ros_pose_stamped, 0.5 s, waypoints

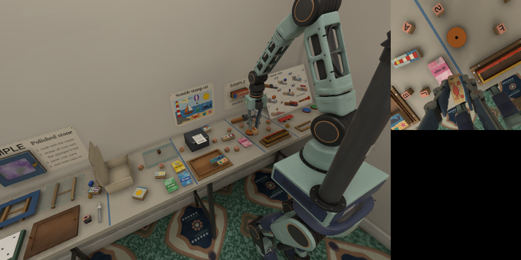R 420 -21 927, 0 -1 -100, -27 -96 1, 27. Base. Camera -219 574 1519, 76 -29 -58, -42 -90 -11
pose: {position: {x: 0.4200, y: -0.0205, z: 0.9267}, orientation: {x: 0.991, y: -0.136, z: -0.002, w: 0.004}}
gripper: {position: 0.0267}
base: {forward: 0.0000, left: 0.0000, turn_left: 0.000}

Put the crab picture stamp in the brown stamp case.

pose: {position: {x: 0.3969, y: 0.0924, z: 0.9240}, orientation: {x: 0.982, y: 0.190, z: -0.001, w: 0.001}}
gripper: {position: 0.0209}
base: {forward: 0.0000, left: 0.0001, turn_left: 0.000}
